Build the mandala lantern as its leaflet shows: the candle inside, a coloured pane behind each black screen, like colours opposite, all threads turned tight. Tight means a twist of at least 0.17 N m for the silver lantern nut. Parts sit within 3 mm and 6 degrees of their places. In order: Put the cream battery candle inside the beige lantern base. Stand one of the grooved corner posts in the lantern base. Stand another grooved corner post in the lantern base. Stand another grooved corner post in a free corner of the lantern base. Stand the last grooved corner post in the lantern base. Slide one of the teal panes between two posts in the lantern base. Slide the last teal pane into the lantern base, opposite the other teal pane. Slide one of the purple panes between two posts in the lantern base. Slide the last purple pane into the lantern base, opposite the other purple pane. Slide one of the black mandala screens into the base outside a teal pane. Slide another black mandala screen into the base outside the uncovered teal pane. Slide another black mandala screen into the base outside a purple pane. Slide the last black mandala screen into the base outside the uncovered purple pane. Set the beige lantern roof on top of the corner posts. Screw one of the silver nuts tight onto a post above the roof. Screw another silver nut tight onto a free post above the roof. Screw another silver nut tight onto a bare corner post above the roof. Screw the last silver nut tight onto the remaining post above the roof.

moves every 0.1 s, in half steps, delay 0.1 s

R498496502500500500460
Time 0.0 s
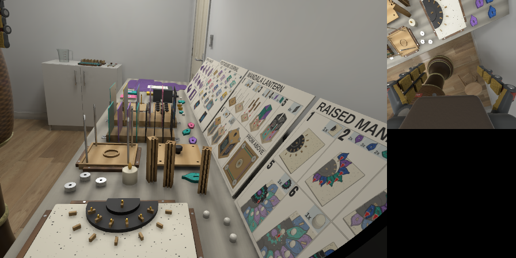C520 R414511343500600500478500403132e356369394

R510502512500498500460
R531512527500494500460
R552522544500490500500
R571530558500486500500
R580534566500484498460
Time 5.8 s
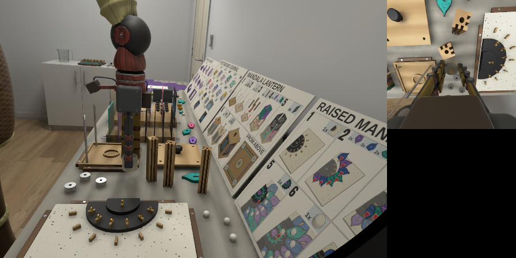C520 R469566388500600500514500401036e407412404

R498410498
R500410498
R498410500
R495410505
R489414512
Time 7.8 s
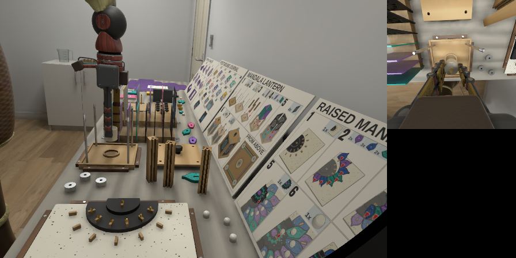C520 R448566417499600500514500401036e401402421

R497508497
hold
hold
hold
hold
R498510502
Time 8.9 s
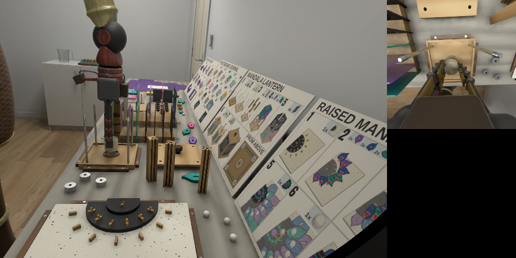C520 R448575418499600500514500401036e405409421

R496504499
R498504500
R498506500
R498506500
hold
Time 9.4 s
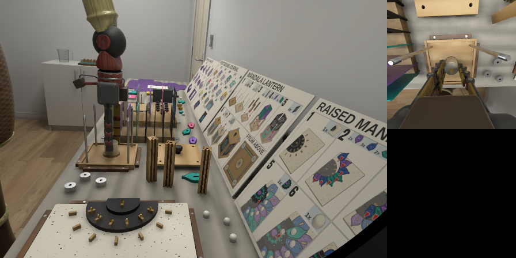C520 R447577418499600500514500401036e406411421

hold
hold
hold
R498498498500500500514
hold
hold
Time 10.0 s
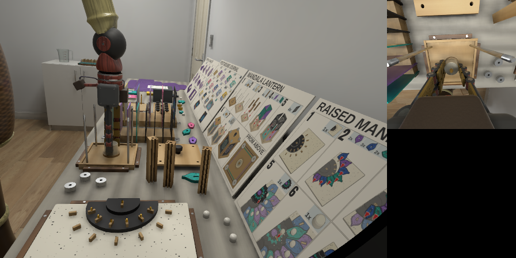C520 R448578418499600500514500401036e406412421

hold
hold
hold
hold
hold
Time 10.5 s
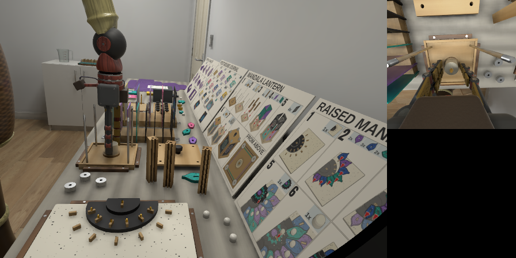C520 R448578418499600500514500401050e406412421

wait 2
R498470500
R498442500
R498420500
R494414499
R497408497
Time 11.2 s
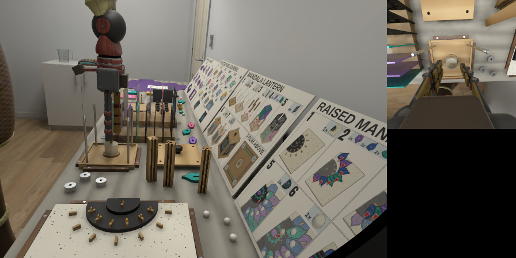C520 R447562418500600500514500401050e399400422

R498408498
R501408494
R499414485500498502486
R506434454500492500500
R511458421500484500500
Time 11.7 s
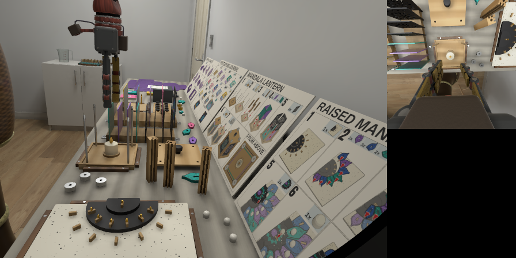C520 R448540413500600500517500401050e387385420

R514482399500480502500
R515496391500480500500
R513502390500480500500
R513502392498480500500
R515500393498478500500
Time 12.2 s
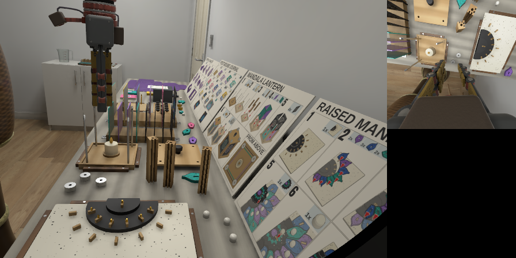C520 R453539384499600501535501406036e388389405

R515500393498478500500
R515502391498480498500
R515502391498480498500
R515500393498478500500
R515502393498478500500
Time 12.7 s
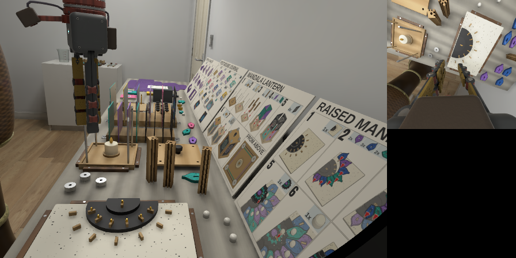C520 R458539354499600501554501416036e391396389

R515502393498480500500
R514500395498480498500
R513500401498480498500
R513500409498482500500
R511500431498486500500
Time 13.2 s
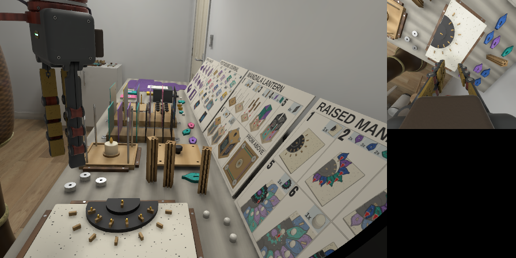C520 R462541326500600501569501427036e393408374

R505498456498492500500
R501496484498496500500
hold
hold
R498496502
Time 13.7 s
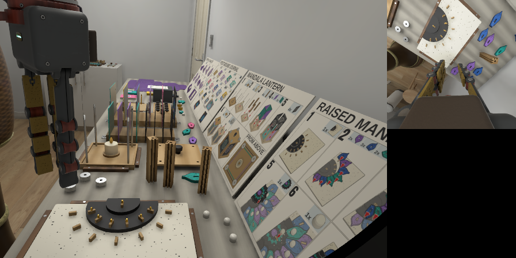C520 R463541320499600500572501430036e393411371

hold
hold
R499498504
R499496506
hold
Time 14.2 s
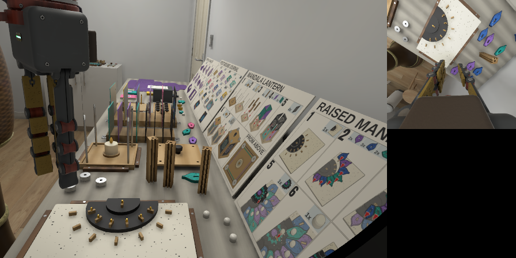C520 R463541319500600500572501430036e393411371

hold
hold
hold
B502497500
B508489500
B516480500
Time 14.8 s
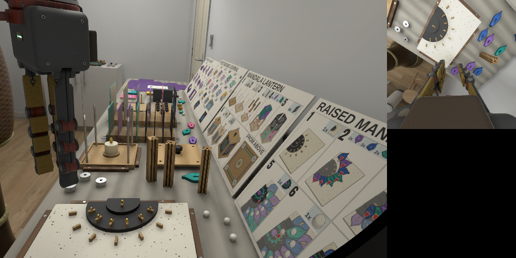C520 R463541319500600500572500430036e394411369

B520474500
B520475500
R496498499 B514482500
B506492500
hold
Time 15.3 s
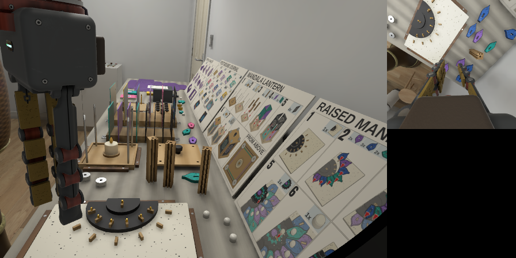C520 R470542304499600501572501430036e400410357

hold
hold
hold
hold
hold
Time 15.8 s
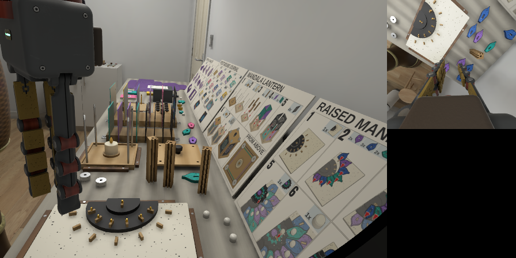C520 R469541306500600500572500430036e400411357

hold
hold
hold
R517494489
R538492473
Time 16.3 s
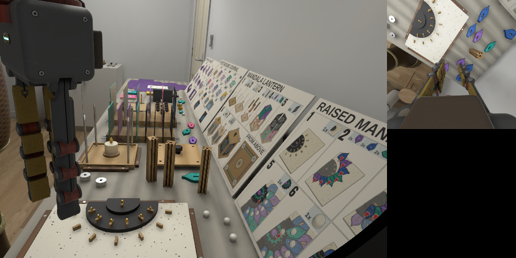C520 R469541306500600500572500430036e400410357

R558490459
R570486452
R570488452
R560496458498500498500
R536510475
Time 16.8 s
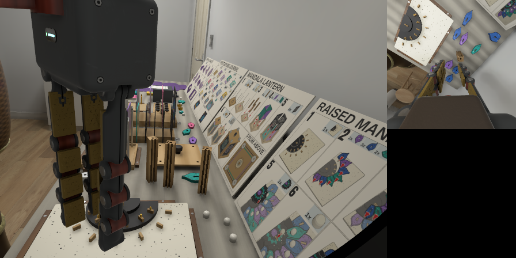C520 R487539293499600501572501430036e409432351

R514518493
R500512502
hold
hold
hold
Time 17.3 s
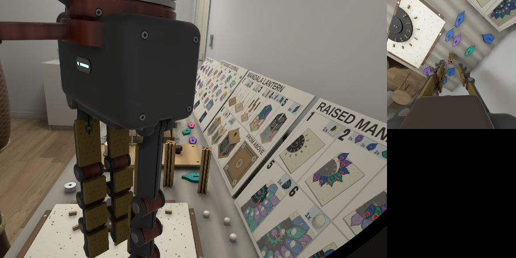C520 R491542291500600500572500430036e410436350

R497516503
R495532503500502500500
R495542503
R497540503
R495542505
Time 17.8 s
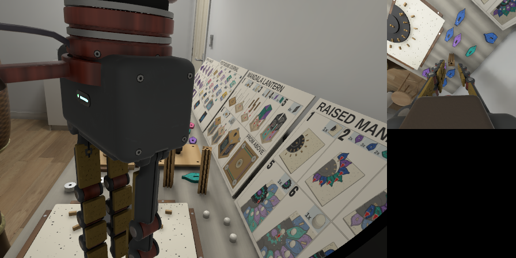C520 R490550290500600500571501430036e411442349

R497538503
R497532503
R497524503
R495512503
hold
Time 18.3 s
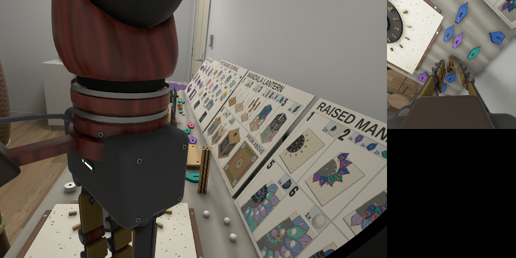C520 R490560291500600500571501430036e412448348

hold
R497494503500500500474
hold
hold
hold
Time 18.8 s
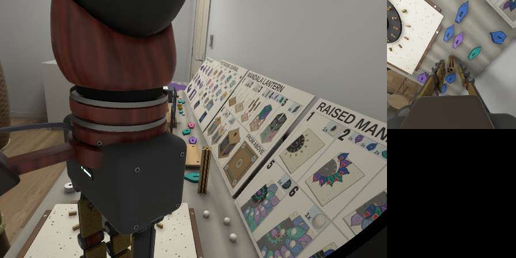C520 R490560291500600500571501430035e412448348

hold
hold
hold
hold
hold
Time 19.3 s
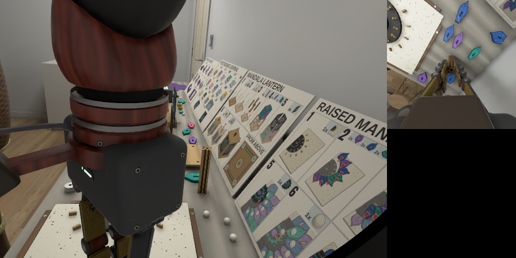C520 R490560291500600500571501430021e412448348

hold
hold
hold
R497492505
hold
R497494505
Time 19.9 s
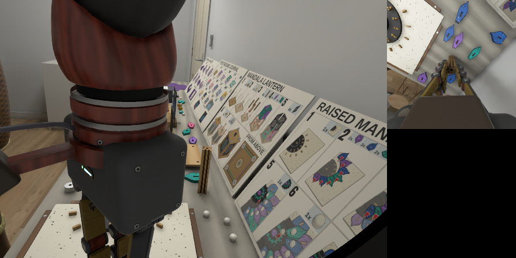C520 R490560291500600500571500430021e412447348

hold
hold
R497470503
R495444503
R495420503
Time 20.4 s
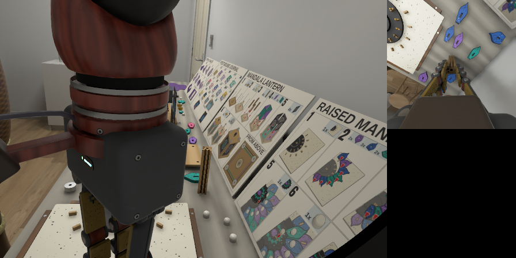C520 R490554291500600500571500430021e411443349

R495412505
R497406503
R500408502
R500410502
R497410505
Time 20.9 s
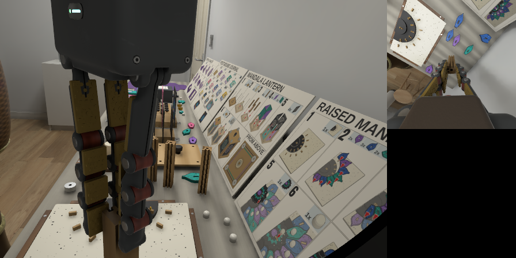C520 R490531291500600500571500430021e409429351

R491408512500502500500
R484414525500504500500
R472438555500508500500
R459470585500512500500
R452490600500516502500
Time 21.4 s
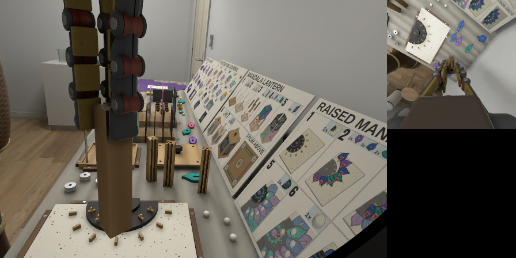C520 R485514302501600500567499425021e402408359

R450494600502516502500
R450498598502516500500
R451500596502518500500
R450500598502518502500
R452498600502516502500
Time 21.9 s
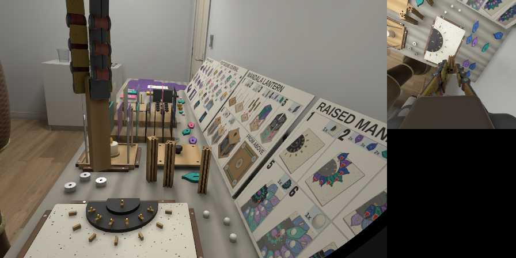C520 R471514328501600500554499416021e392390374

R452498600502516500500
R450498600502516500500
R450498600500516500500
R450500598500516500500
R450500598502516500500
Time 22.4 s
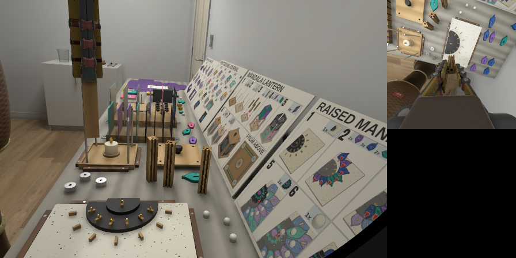C520 R458515356501600499540499408021e382378389

R453498596502516500500
R451500596502516502500
R451500596502516502500
R451500596502516500500
R451498596502516500500
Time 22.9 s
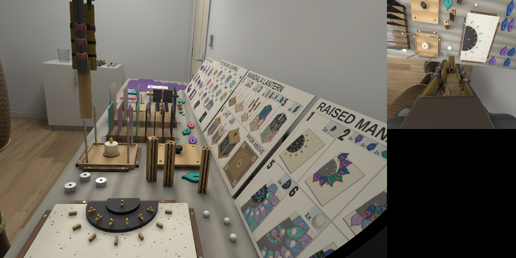C520 R445515383501600499525499403021e373371401

R452498590502516500500
R458498583502514500500
R469498561502510500500
R479498539502508500500
R490502516
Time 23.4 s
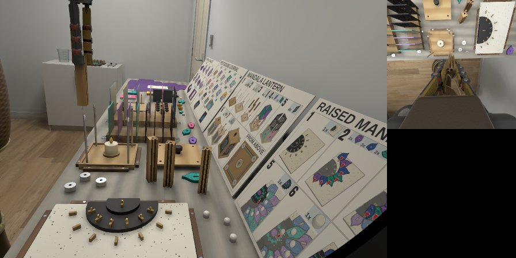C520 R436516402501600499514499401021e366368409

R495504503
hold
hold
hold
hold
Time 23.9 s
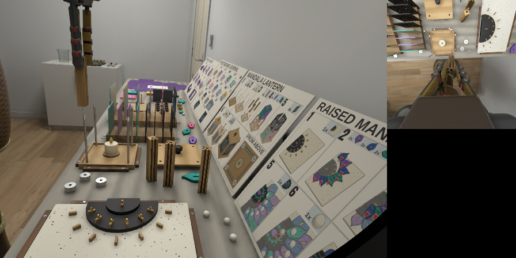C520 R435517403501600500513500401021e366368410

hold
R499498496
R499498494
hold
hold
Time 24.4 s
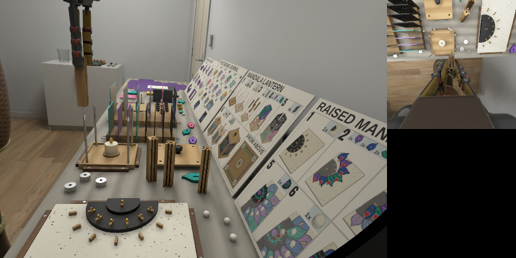C520 R436517403501600500513500401021e366368410

hold
R498508498
R499518496
R499520496
R500514498
R498510500
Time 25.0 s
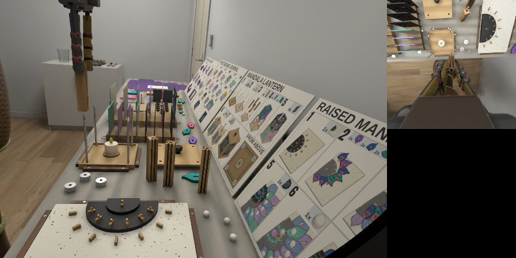C520 R436521402500600500513500401021e370370409

R496506499
R494506499
R497506497
R498504498
R498504498
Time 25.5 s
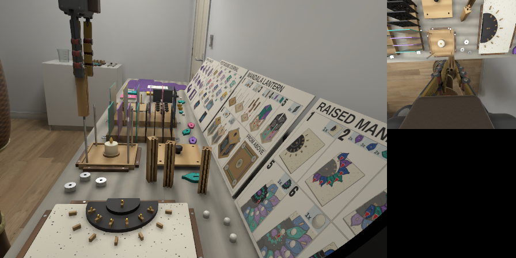C520 R436523402501600500513500401021e371371409

hold
hold
hold
hold
R498540500
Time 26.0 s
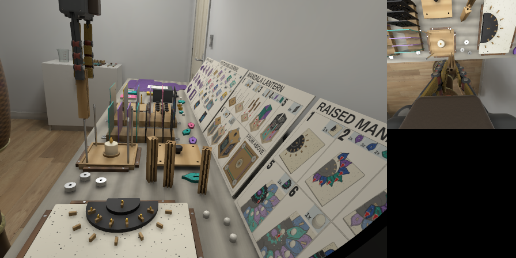C520 R436524402501600500513499401021e372371409

R498586498
R498604498502500500500
R502594498
R498578500
R496560499
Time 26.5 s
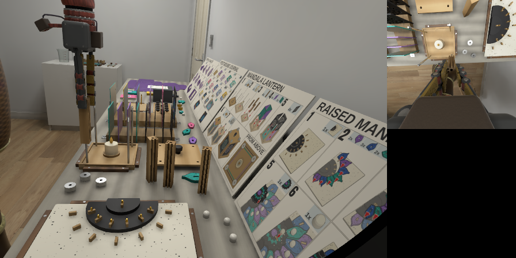C520 R437547402499600500513500401021e389386407

R498540500
R498526500
R498514500
R498510500
R498506498
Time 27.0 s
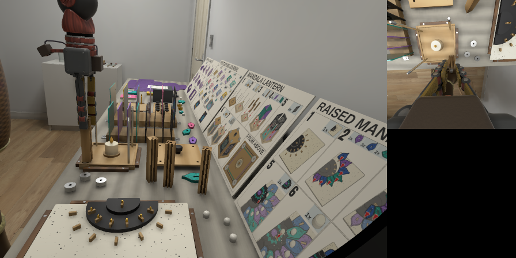C520 R436556402500600500513500401021e394391406

R497504497
hold
hold
R498498498500500500513
hold
hold
